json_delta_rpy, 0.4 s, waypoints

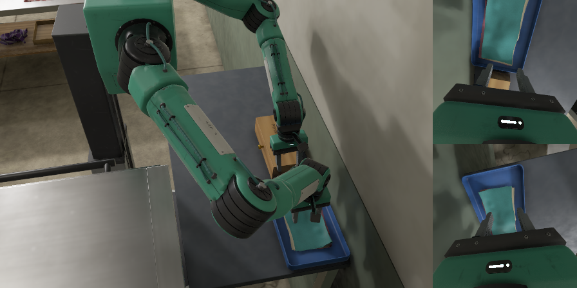R 494 -392 1015, 6 0 -100, -99 -8 -6, 55. L 485 -195 1016, 9 -18 -98, -99 -8 -8, 55. Base. Camera 167 -1048 2126, 6 66 -75, 100 -10 0

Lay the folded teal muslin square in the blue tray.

{"right": {"position": {"x": -36.2, "y": 8.7, "z": 36.2}, "rotation": {"roll": -0.3, "pitch": 2.7, "yaw": 0.0}, "grip": 0.77}, "left": {"position": {"x": -38.4, "y": 12.9, "z": 35.6}, "rotation": {"roll": 2.7, "pitch": 2.8, "yaw": -0.4}, "grip": 0.77}, "base": {"forward": -0.1, "left": -0.3, "turn_left": 0.0}}
